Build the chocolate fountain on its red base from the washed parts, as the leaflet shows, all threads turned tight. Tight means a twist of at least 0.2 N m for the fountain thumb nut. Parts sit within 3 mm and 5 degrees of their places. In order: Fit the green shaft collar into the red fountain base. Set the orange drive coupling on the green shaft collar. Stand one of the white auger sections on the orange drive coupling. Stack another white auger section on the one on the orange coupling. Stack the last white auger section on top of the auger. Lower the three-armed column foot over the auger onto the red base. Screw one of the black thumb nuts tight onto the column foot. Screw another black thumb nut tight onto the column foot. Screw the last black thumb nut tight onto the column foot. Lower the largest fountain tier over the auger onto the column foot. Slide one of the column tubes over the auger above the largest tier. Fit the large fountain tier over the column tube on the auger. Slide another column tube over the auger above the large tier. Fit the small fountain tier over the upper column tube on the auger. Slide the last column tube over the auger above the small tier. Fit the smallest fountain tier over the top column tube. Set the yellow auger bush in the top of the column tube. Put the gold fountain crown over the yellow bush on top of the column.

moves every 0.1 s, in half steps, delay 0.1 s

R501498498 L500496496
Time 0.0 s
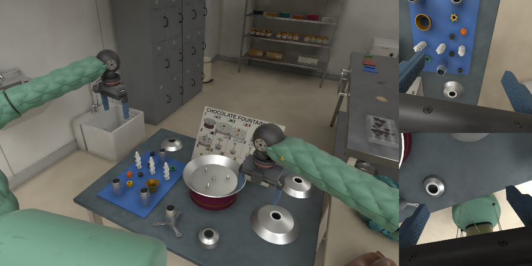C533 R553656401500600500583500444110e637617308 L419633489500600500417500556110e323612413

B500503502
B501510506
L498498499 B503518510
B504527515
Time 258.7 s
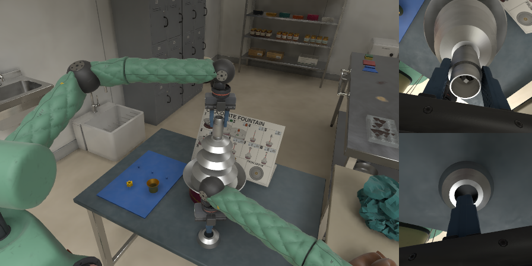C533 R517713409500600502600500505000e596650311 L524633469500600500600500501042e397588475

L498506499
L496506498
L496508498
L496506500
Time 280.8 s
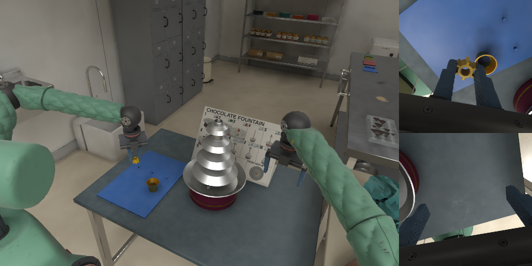C533 R579658424500600500583500444110e595626300 L438679475499600500594501533026e313613486

L577396494e585448505
L582398492e591450503
L586402492e597452499
L588410493e598458495
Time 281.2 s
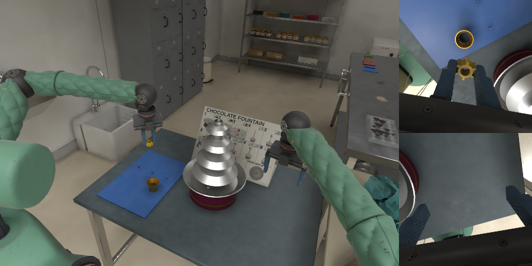C533 R579658424500600500583500444110e595626300 L459653473499600500594501534026e336597486

L593412493501498498500e602460492
L595418492e608464488
L600422491e616466485
L606428492e621470479
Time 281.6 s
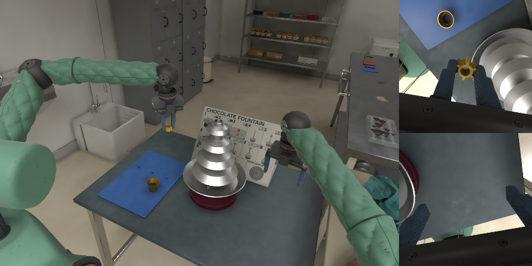C533 R579658424500600500583500444110e595626300 L480635472499600500594501535026e358588483

L611432492e625476474
L611442490e627484470
L610454489501498498500e626490468
L604468493e619498467
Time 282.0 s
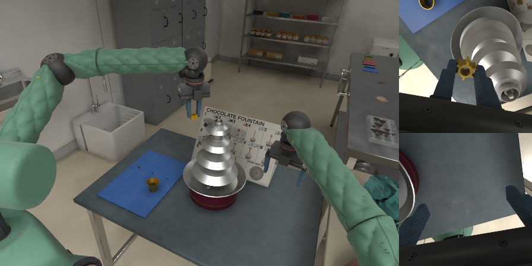C533 R579658424500600500583500444110e595626300 L506621470499600499594501535026e383582476

L586486494e604508471
L561504496e579516480
L531514498
L509516500
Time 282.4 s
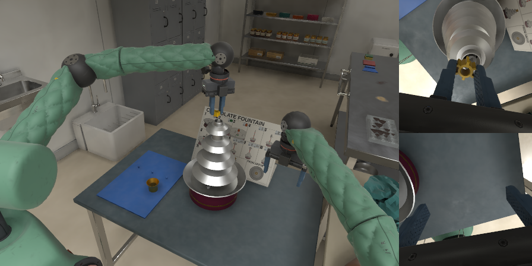C533 R579658424500600500583500444110e595626301 L523620469499600500593501536026e397582471

L496510500
hold
hold
hold
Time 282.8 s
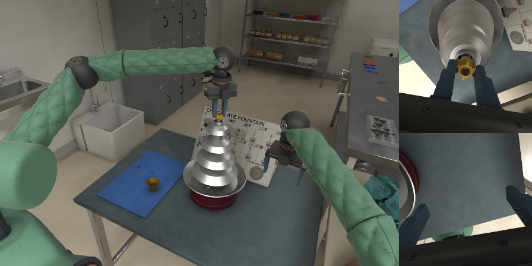C533 R579658424500600500583500444110e595626300 L523622469500600500593500536026e397583472

L499498497
L497502497
L495506498
L494508499
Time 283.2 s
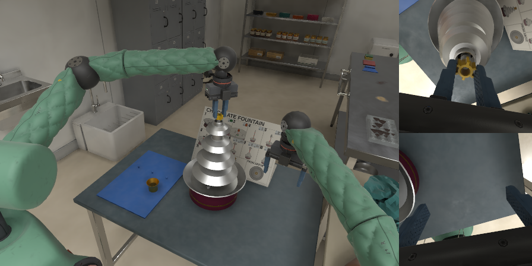C533 R579658424500600500583500444110e595626300 L524622469500600500593500536026e398583472

L496508498
L499506497
L499508497
L496508498
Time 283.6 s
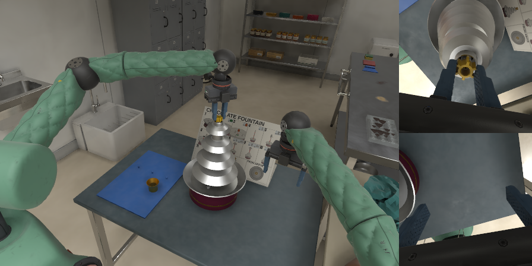C533 R579658424500600500583500444110e595626300 L524625469500600500593500536026e397585473

L496506500
L496504500
L496502498
hold
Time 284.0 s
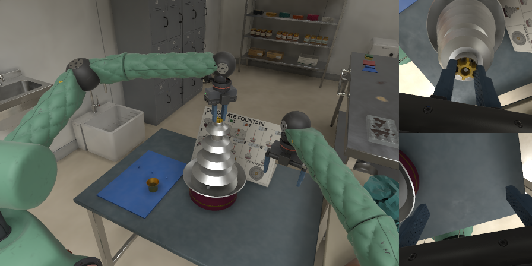C533 R579658424500600500583500444110e595626300 L523627469500600500593500536026e397585473

hold
hold
L498498499500500500516
hold
hold
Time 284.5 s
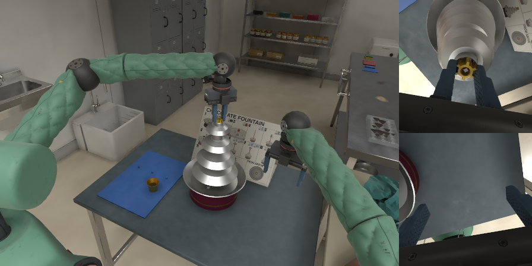C533 R579658424500600500583500444110e595626301 L524627469500600500593500536030e397585473

hold
hold
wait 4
L496484500
L491468500e512492492
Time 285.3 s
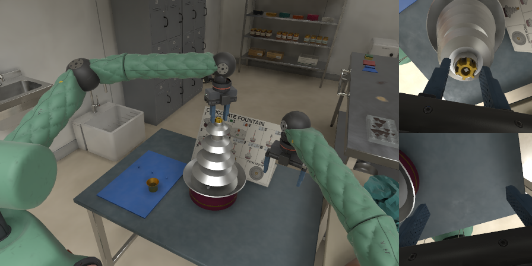C533 R579658424500600500583500444110e595626300 L524627469500600500593500536042e397585473

L466458498e488484497
L435460498500500500536e459488508
L405486502e429502523
L387520503500500500500e410518535
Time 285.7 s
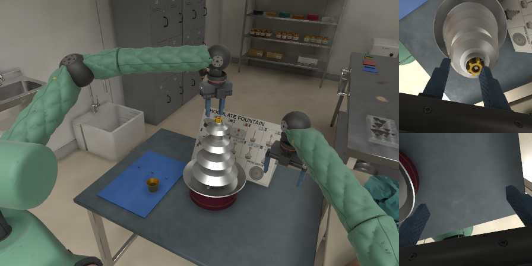C533 R579658424500600500583500444110e595626301 L514619469500600500593500536042e385581475

L383554503e404532539
L395576500e414542537
L409592499e426550535
L418598499e432554531
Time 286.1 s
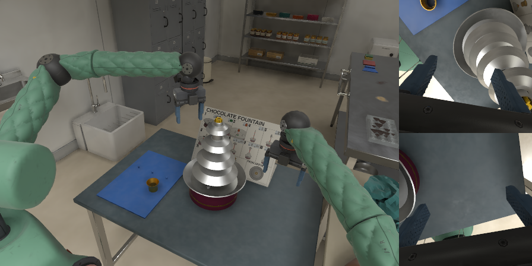C533 R579658424500600500583500444110e595626300 L490633469500600500593500536078e362588483

L422602499e438556527
L424610499e443560525
L432610501e451560522
L436616501e455564522
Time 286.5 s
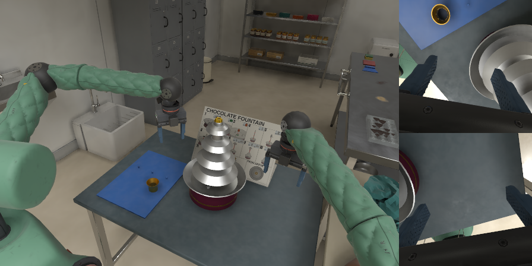C533 R579658424500600500583500444110e595626300 L474657469500600500593500536078e347599487

L441614500e463564519
L444616499e464564517
L448616499e469564515
L454612500e477562514
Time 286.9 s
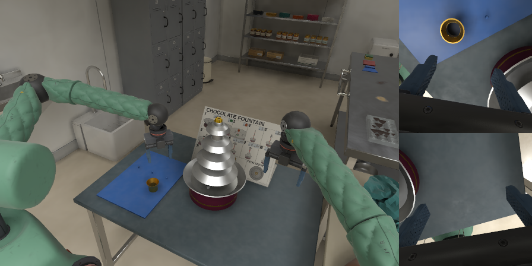C533 R579658424500600500583500444110e595626300 L463680469500600500593500536078e339609490

L468592499e486552511
L476572500e494542508
L486548498
L494528499
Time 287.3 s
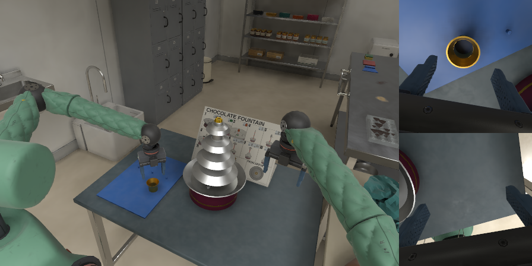C533 R579658424500600500583500444110e595626300 L455702469500600500593500536078e334619492

L498512499
hold
hold
hold
L495514502501500498500
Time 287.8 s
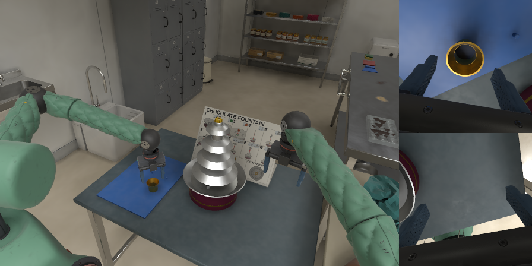C533 R579658424500600500583500444110e595626300 L455706469500600500593500536078e334622492

L491530505
L494534504
L497526501
L498514499
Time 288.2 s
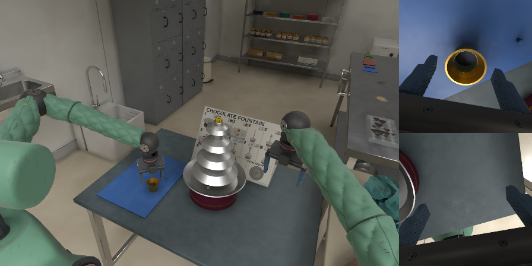C533 R579658424500600500583500444110e595626300 L454712470500600500593500536078e334626493

hold
hold
L498498499500500500460
L498498499500500500460
L498498499500500500460
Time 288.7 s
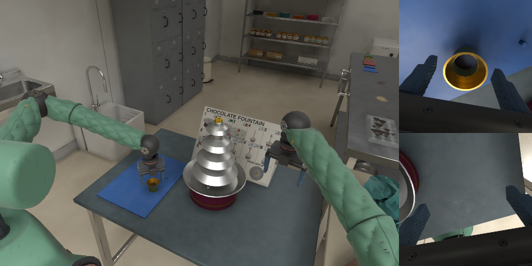C533 R579658424500600500583500444110e595626300 L454713470500600500593500536078e334626493

L498498499500500500460
L498498499500500500460
L496498498500500500490
L496498498501500498490
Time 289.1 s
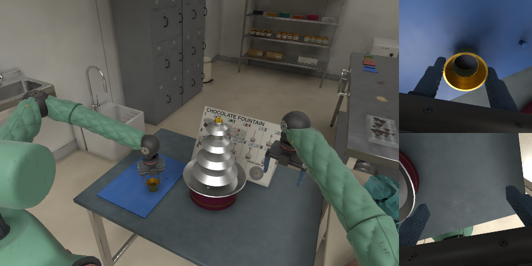C533 R579658424500600500583500444110e595626300 L454713470500600500593500536056e334626493

L498498499501500498490
L498498499500500500500
hold
hold
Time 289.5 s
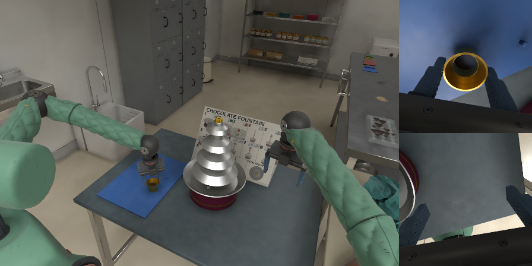C533 R579658424500600500583500444110e595626300 L454713470500600500593500536056e334626493

hold
hold
L498482499e509494500
L501464498e510482498
L512436499e510472498
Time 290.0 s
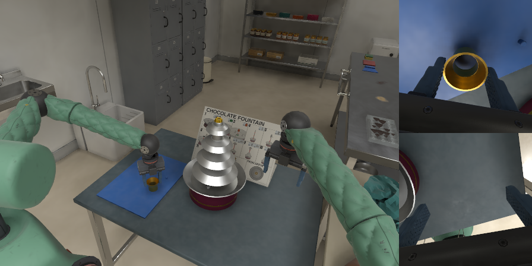C533 R579658424500600500583500444110e595626300 L454710470500600501593500536056e334624493

L522410499e521464496
L530392500e531454494
L536384498e536450492
L540382498e541452492
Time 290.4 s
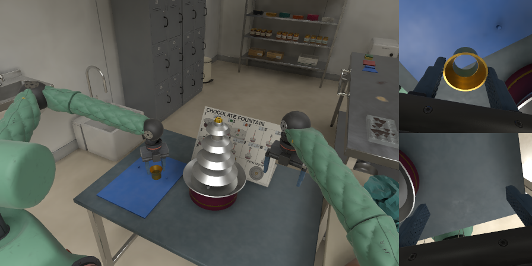C533 R579658424500600500583500444110e595626300 L460691470500600501593500535056e336616491

L545380498e546450490
L547378497e551448488
L549380497e554450486
L551386498e558454486
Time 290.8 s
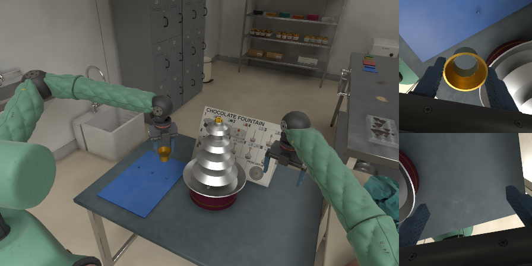C533 R579658424500600500583500444110e595626300 L472662470500600500593500536056e347600488

L555388498e564456484
L558390497e569458482
L563388497e575458478
L567392497e580460476
